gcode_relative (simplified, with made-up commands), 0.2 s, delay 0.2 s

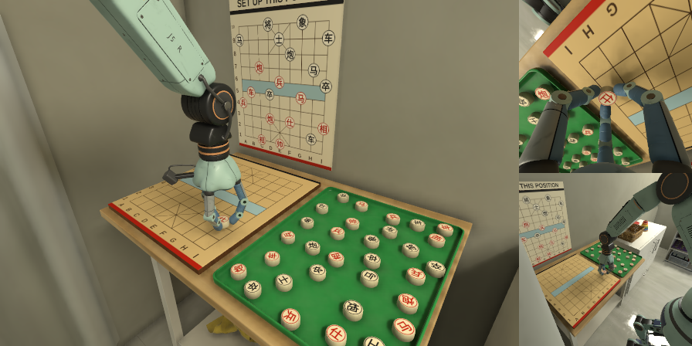R 439 -46 53, 0 1 -100, 97 24 1, 25, tips 0 -17 147, 19 11 147, -19 11 147. Base. Camera 36 -404 413, 76 49 -43, 52 -85 -4

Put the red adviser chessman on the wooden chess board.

G91 G1 X3.7 Y11.2 Z3.2 A-0.3 B0.6 C-1.0 S10.4
